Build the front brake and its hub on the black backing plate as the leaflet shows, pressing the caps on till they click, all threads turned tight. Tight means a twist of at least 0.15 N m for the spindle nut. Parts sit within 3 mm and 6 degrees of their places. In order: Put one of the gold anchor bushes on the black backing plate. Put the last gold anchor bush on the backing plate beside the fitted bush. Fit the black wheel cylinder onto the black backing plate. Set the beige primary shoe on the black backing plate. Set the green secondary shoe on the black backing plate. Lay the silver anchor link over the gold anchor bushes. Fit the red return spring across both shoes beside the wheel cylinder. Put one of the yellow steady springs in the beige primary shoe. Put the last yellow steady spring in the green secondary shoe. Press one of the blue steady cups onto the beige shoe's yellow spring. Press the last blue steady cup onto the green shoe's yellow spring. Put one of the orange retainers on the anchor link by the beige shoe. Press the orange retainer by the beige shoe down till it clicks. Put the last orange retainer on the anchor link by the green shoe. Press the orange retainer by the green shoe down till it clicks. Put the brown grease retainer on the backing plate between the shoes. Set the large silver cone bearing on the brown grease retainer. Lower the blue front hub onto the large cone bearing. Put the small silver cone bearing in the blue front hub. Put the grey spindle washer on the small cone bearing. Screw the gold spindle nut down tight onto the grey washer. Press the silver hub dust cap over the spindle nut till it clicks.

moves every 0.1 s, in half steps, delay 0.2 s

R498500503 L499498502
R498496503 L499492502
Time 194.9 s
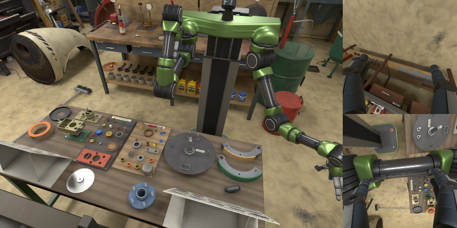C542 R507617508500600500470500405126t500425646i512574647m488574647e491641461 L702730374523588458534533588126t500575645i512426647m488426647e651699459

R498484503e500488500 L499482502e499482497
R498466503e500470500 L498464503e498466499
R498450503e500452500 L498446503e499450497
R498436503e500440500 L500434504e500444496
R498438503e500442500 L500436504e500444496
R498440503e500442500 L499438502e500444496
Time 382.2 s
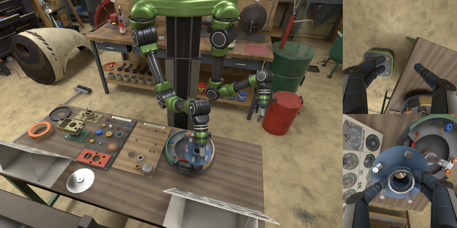C542 R536688401500600503485497599047t500468644i512533647m488532646e494672483 L627700473499600500496499400062t500540645i512461647m488461647e573697531

R607452555500482500500
R604454556500482500500
R595456551501482498500
R581460543501484498500
R563468535500488500500
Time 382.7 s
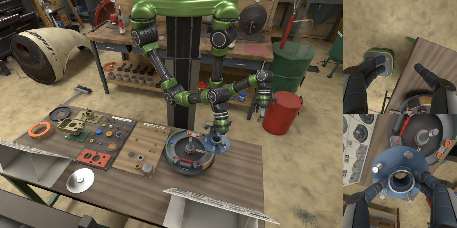C542 R556682411499600503473497596047t500468644i512533647m488532646e503668485 L627700473499600500496499400062t500540645i512461647m488461647e573697531

R545474525500492500500
R525480516
hold
hold
hold
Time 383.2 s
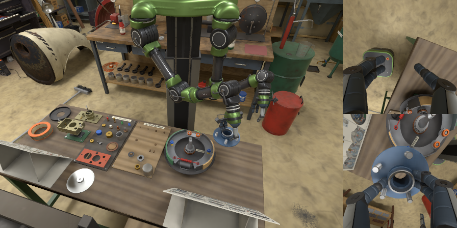C542 R568678417499600503466496594047t500468644i512533647m488532646e511664486 L627700473499600499496499400062t500540645i512461647m488461647e572697531

hold
R498488503
R497486505
hold
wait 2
B500499500
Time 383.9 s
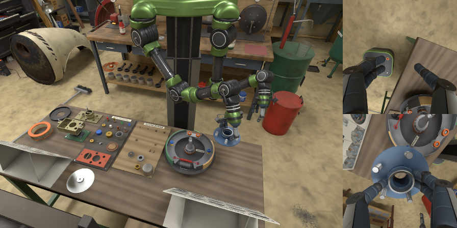C542 R568678417499600503466496594047t500468644i512533647m488532646e511664486 L627700473499600499496499400062t500540645i512461647m488461647e572697531

B498492500
B495480500
B491465501
B487452501
R484484507 B485443501
B484440500
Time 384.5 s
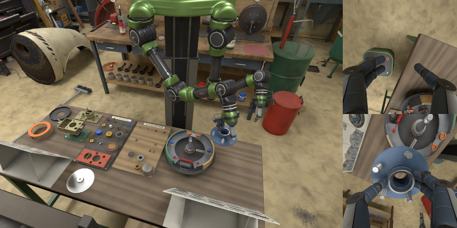C542 R560678420498600504466496594047t500468644i512533647m488532646e498665490 L619700476499600500496500400062t500540645i512461647m488461647e560697536

B485443500
B487449501
B490459501
B493472501
B496487500
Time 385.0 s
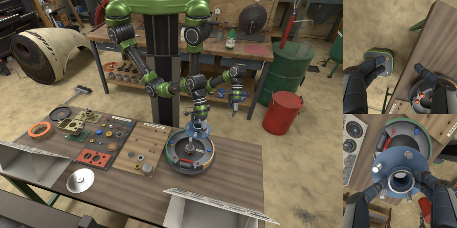C542 R531677429499600503466497594047t500468644i512533647m488532646e475664497 L590699485500600499496499400062t500540645i512461647m488461647e536697543

hold
hold
hold
hold
Rt500540483i500465487
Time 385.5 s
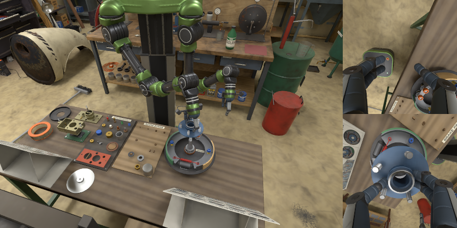C542 R525678431499600504466496594047t500468644i512533647m488532646e467664499 L584700487499600499496499400062t500540645i512461647m488461647e529697545

hold
hold
hold
hold
hold
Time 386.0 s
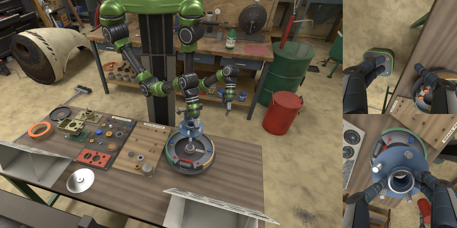C542 R524678431499600504466496594047t500468644i512533647m488532646e467664500 L583700487499600499496499400062t500540645i512461647m488461647e529697545

hold
hold
R496500500
R497512498500502500500
R497512496
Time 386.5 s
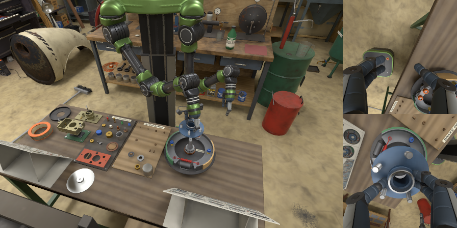C542 R525678431499600504466496594047t500468644i512533647m488532646e467664500 L584700487499600499496499400062t500540645i512461647m488461647e529697545

hold
R497492501498500499500
hold
hold
hold
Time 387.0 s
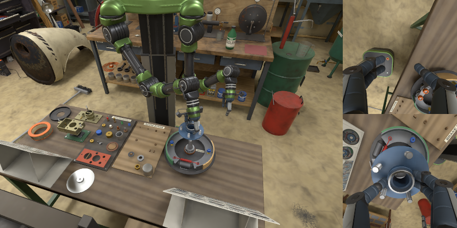C542 R525681430499600503467496594047t500468644i512533647m488532646e466665500 L584700487499600500496499400062t500540645i512461647m488461647e529697545

R500496504500498500500
R502506505501494503500
R501516507
R499520506
R498520503
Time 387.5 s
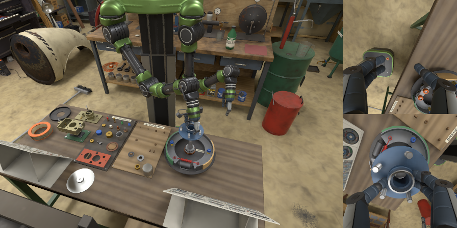C542 R525683430498600504465496593047t500468644i512533647m488532646e466666500 L584700487499600499496499400062t500540645i512461647m488461647e529697545

R498520503
R498528503
R498538503
R498558503
R499572502
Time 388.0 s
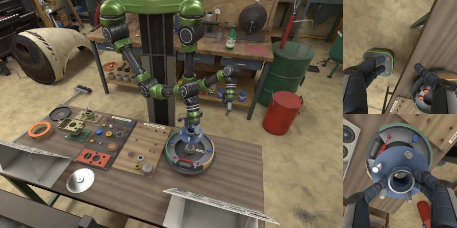C542 R525691431498600504464496593047t500468644i512533647m488532646e465668502 L584700487499600499496499400062t500540645i512461647m488461647e529697545

R496572503
R496560503
R496544503
R498532503
R499522502
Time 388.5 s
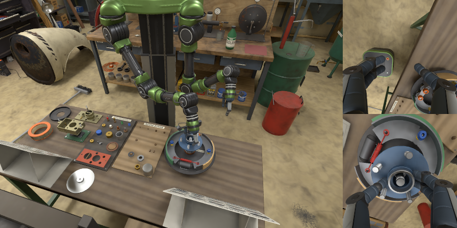C542 R525707431498600504464496593047t500468644i512533647m488532646e462672505 L584700487499600499496499400062t500540645i512461647m488461647e529697545

R498518503
R498508503
R498500503
hold
hold
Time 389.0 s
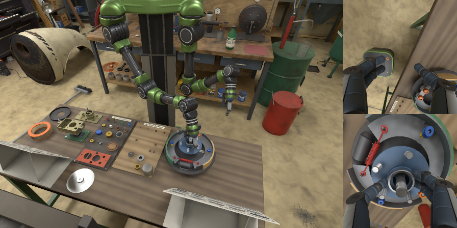C542 R525712430498600503464496593047t500468644i512533646m488532646e461673506 L584700487499600499496499400062t500540645i512461647m488461647e529696545

R498502503t500531490i500473491m500474492
Rt500511498i500490498m500491498
R498498503t500499500i500501500m500501500
R498490503t500498500i500502500m500502500
R498470503t500497500i500503500m500503500
R495444502t500497500i500504500m500504500
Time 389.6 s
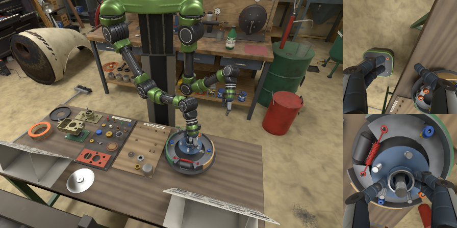C542 R525711431498600503464496593052t500465645i512535647m488534646e461673506 L584700487499600499496499400062t500540645i512461647m488461647e529696545

R477420501500508500500t500493500i500506500m500506500
R453414499498518499500t500495501
R418450495498532499500t500496501i500503500
R389496493498542499500
R370536491500550500500
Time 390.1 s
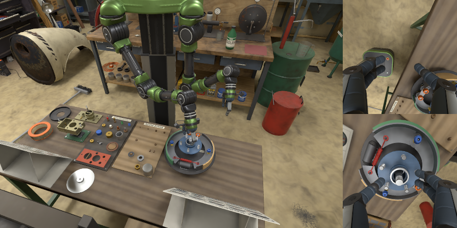C542 R519698430499600503472497596065t500458645i512541647m488540646e460673504 L584700487499600499496499400062t500540645i512461647m488461647e529697545

R365548491498552499500
R365552491497554501500
R365554491497554501500
R365554491497554501500
R365554491497554501500
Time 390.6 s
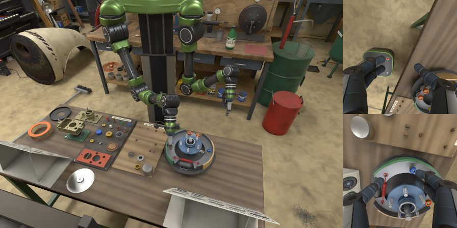C542 R495706428500600502505498600066t500458646i512541647m488540646e449680508 L584700487499600499496499400062t500540645i512461647m488461647e529697545

R365554491497552501500
R367554492499552502500
R376550492499548502500
R389546493499544502500
R418544495499532502500
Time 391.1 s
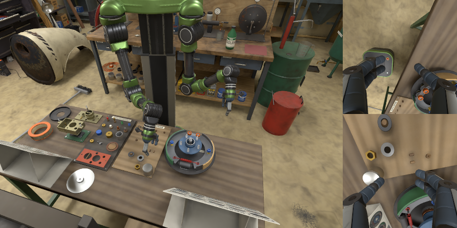C542 R467718425501600500543499590066t500458646i512541647m488540646e437687514 L584700487499600499496499400062t500540645i512461647m488461647e529697545

R445536496499522502500
R470524499
R486512501
hold
hold
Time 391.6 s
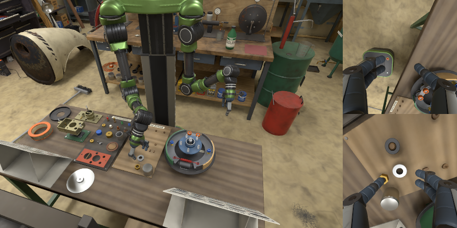C542 R453726424500600500559500580066t500458646i512541647m488540646e432689516 L584700487499600499496499400062t500540645i512461647m488461647e529697545

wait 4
R500500500
hold
hold
R499498502
hold
hold
R498514503t500505500i500495500m500495500
R498530503498502499500
R498546503t500505500i500495500m500495500
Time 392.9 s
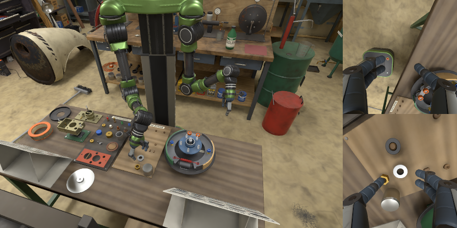C542 R453726424500600500559500580065t500458646i512541647m488540646e431689516 L584700487499600499496499400062t500540645i512461647m488461647e529697545

R496550503t500505500i500495500m500495500
R497542501t500505500i500495500m500495500
R497532501t500505500i500495500m500495500
R499518502t500505500i500495500m500495500
Rt500505500i500495500m500495500
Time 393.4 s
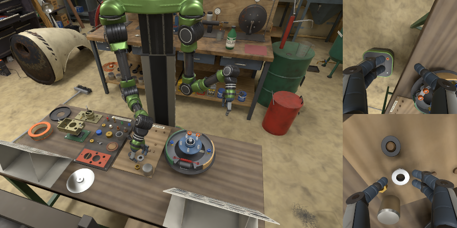C542 R452735424500600499560500580048t500467646i512532647m488532646e431690518 L584700487499600499496499400062t500540645i512461647m488461647e529697545

Rt500505500i500495500m500495500
Rt500505500i500495500m500495500
Rt500506500i500495500m500495500
Rt500506500i500495500m500495500
Rt500503499i500498499m500499500
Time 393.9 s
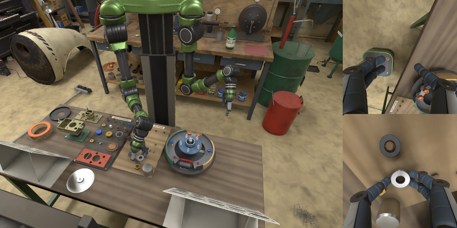C542 R453737424500600499560500580034t500474646i512526647m488525647e431690518 L584700487499600499496499400062t500540645i512461647m488461647e529697545

Rt500506498i500496499m500497499
Rt500509497i500493498m500494498
Rm500493498
Rt500509497i500492498m500492498
R501494503
R507476504
R520452505t500508498
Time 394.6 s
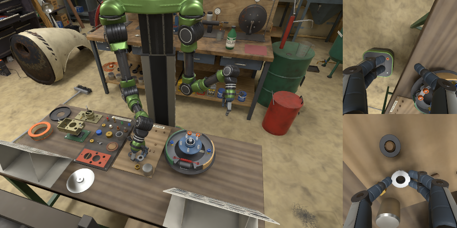C542 R452737424500600499560500580033t500475645i512526647m488525646e431690518 L584700487499600499496499400062t500540645i512461647m488461647e529697545

R553426504
R586410510
R613404511
R627406514
R633408513
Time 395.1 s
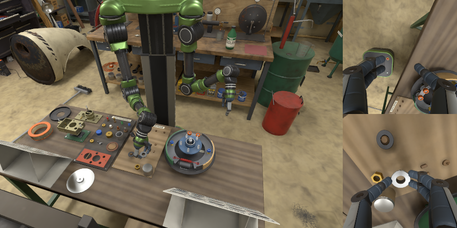C542 R462725425500600499560501580033t500475645i512526647m488525646e436687514 L584700487499600499496499400062t500540645i512461647m488461647e529697545

R635410514
R635412514
R636412515
R636414515
R636416515
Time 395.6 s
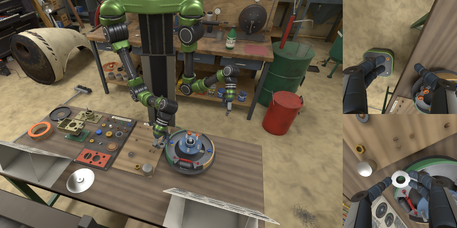C542 R487708427500600499560501580033t500475645i512526647m488525646e449680507 L584700487499600499496499400062t500540645i512461647m488461647e529697545

R630426513
R621440513
R595468510
R567492508
R534504505
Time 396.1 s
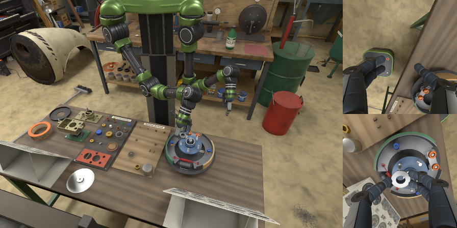C542 R516692429500600499560501580033t500475645i512526647m488525646e468664501 L584700487499600499496499400062t500540645i512461647m488461647e529697545

hold
hold
hold
hold
R496510503501500498500
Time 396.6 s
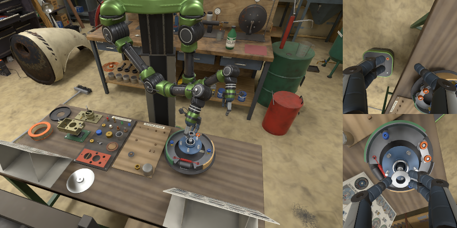C542 R525691430500600499560500580033t500475645i512526647m488525646e473659500 L584700487499600499496499400062t500540645i512461647m488461647e529697545

R496522503
R495532502
R496534503501500498500
R497538501
R499542502
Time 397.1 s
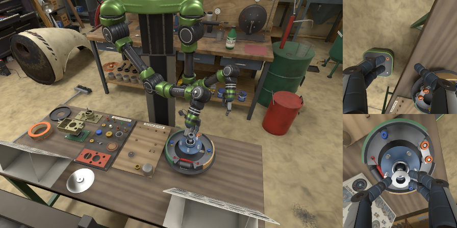C542 R525696430501600500560499580033t500475645i512526647m488525646e472661501 L584700487499600499496499400062t500540645i512461647m488461647e529697545

R499542502
R498534503
R498522503
hold
hold
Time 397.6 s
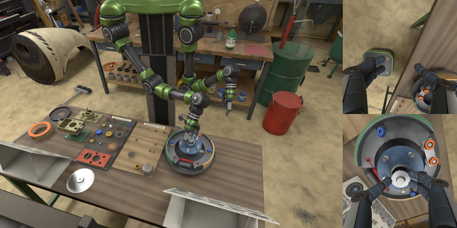C542 R525704430501600500560499580033t500475645i512526647m488525646e472662501 L584700487499600499496499400062t500540645i512461647m488461647e529697545

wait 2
Rt500504499i500496499m500496499
R497496501t500501500i500500501m500500501
R497492501t500499500i500502500m500502500
R496486503t500497500i500503500m500503500
R483474509t500496499i500504499m500504499
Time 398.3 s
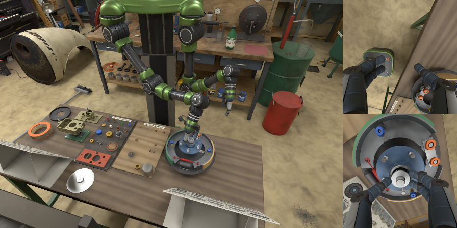C542 R525705430501600500560499580035t500474645i512527647m488526647e471662502 L584700487499600499496499400062t500540645i512461647m488461647e529697545

R466468515t500492500i500507500m500507500
R429478529t500489500i500510500m500510500
R393496539
R367516545
R356526543501498503500
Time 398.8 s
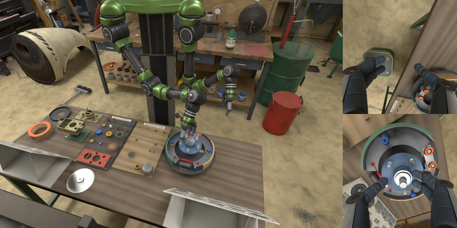C542 R518700433502600500560499580054t500464645i512535647m488535647e468666503 L584700487499600499496499400062t500540645i512461647m488461647e529697545

R352534539
R353538532m500501500
R352542522
R354542515
R353546505
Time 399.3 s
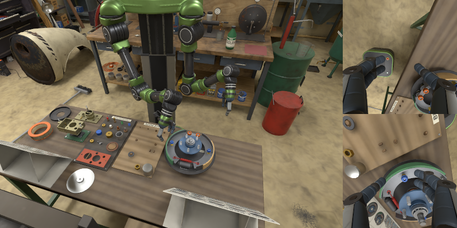C542 R488706440501600500559499580060t500461645i512538647m488538647e449683514 L584700487499600499496499400062t500540645i512461647m488461647e529697545

R353546496499500502500
R356550483
R360550472
R372552463499498502500
R388550458
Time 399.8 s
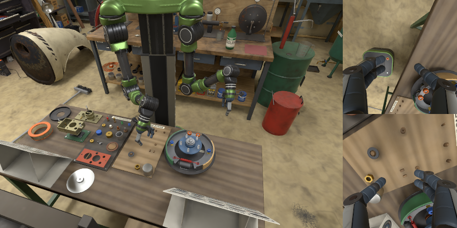C542 R458716439501600500559499581060t500461645i512538647m488538647e432692524 L584700487499600499496499400062t500540645i512461647m488461647e529697545

R415544464
R442534472
R469520485
hold
hold
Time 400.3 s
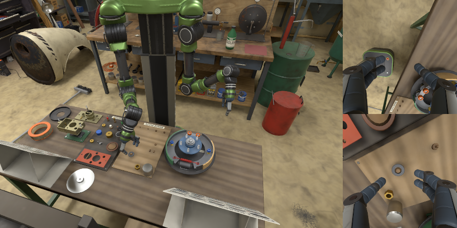C542 R438726431500600500559500581060t500461645i512538647m488538647e425693525 L584700487499600499496499400062t500540645i512461647m488461647e529697545

R499500502
hold
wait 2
R499512502t500504500i500496500m500496500
R499528502t500505500i500495500m500495500
R499544502500502500500t500505500i500495500m500495500
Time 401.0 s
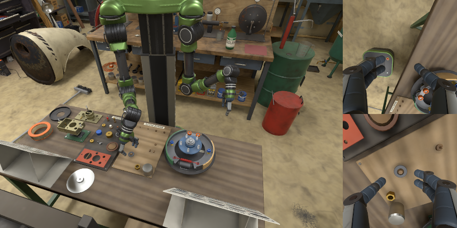C542 R437727431500600500559500581060t500461645i512538647m488538647e425693526 L584700487499600499496499400062t500540645i512461647m488461647e529697545

R497550501t500505500i500495500m500495500
R497544501t500505500i500494500m500495500
R498534503t500505500i500494500m500495500
R498518503t500505500i500494500m500495500
Rt500505500i500494500m500495500
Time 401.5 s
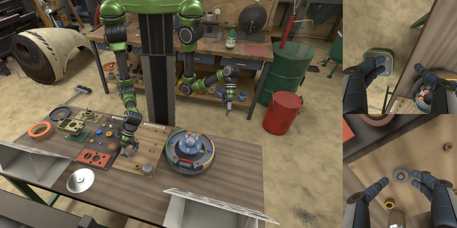C542 R437735431500600500559500581046t500468645i512532647m488531647e424693527 L584700487499600499496499400062t500540645i512461647m488461647e529697545

Rt500505500i500494500m500495500
Rt500504500i500494500m500495500
Rt500504500i500494500m500495500
Rt500500501i500498499m500499500
Rt500503499i500497499m500497499
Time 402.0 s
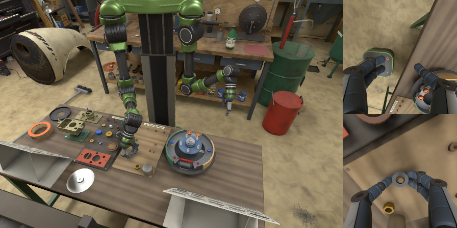C542 R437737431500600500559500581031t500475645i512523647m488524647e424693527 L584700487499600499496499400062t500540645i512461647m488461647e529697545

Rt500507498i500494498m500495498
Rt500509497i500493498m500493498
Ri500493498
Rt500509497i500492498m500493498
R502496501
R509478500t500508498
R522454501
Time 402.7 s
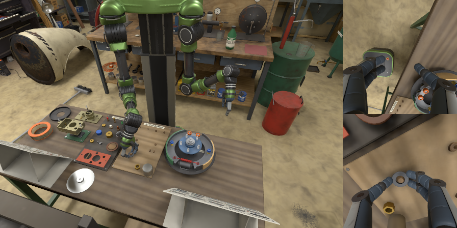C542 R437737431500600500559500581028t500477645i512522647m488523647e424693527 L584700487499600499496499400062t500540645i512461647m488461647e529697545

R556432499
R591422501t500504499i500495499m500495500
R622418500t500504499i500496499m500496500
R615432500t500499503i500499502m500500502
R572456502t500499503i500499502m500498502
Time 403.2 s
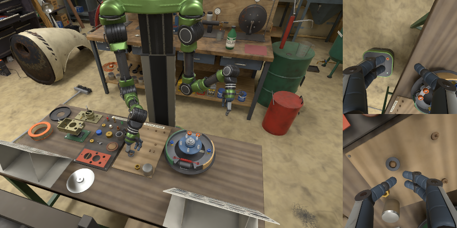C542 R450725431500600500559501581011t500486643i512513645m488515645e429691522 L584700487499600499496499400062t500540645i512461647m488461647e529697545

R531482501t500500502i500498501m500498501
R505494503t500504500i500495500m500495500
Rt500505500i500495500m500495500
Rt500505500i500495500m500495500
Rt500505500i500495500m500495500
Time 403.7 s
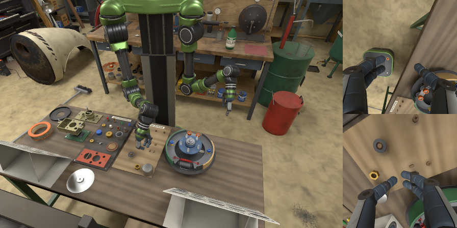C542 R460719431500600500559500581007t500487645i512510647m488512647e434690519 L584700487499600499496499400062t500540645i512461647m488461647e529697545

R496494503t500494500i500508500m500506500
R487478502t500484500i500518500m500516500
R469472503t500476500i500526500m500524500
R435490502t500473500i500528500m500527500
R407520503
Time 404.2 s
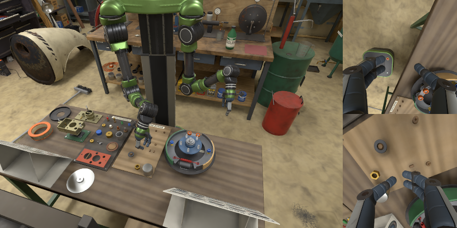C542 R459718431500600500559500581020t500480646i512518647m488518647e433690518 L584700487499600499496499400062t500540645i512461647m488461647e529697545

R395544503
R404550503
R430546502
R455536502
R478522502
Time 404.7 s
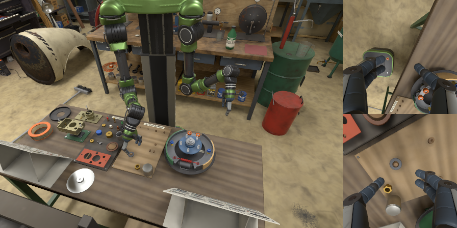C542 R441723431500600500559500581066t500458646i512541647m488541647e427692523 L584700487499600499496499400062t500540645i512461647m488461647e529697545

hold
hold
hold
R499512502t500502500i500498500m500498500
R499528502498498499500t500505500i500495500m500495500
